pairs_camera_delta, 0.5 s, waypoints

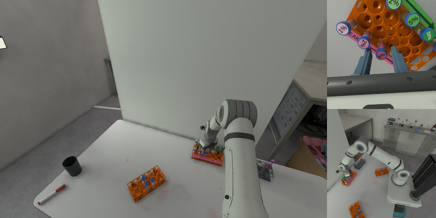R 286 287 943, 0 81 58, 91 -24 33, 36. Base. Camera 872, 0 -82 -57

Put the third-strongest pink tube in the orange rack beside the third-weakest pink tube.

position x=+7 y=-27 z=-20
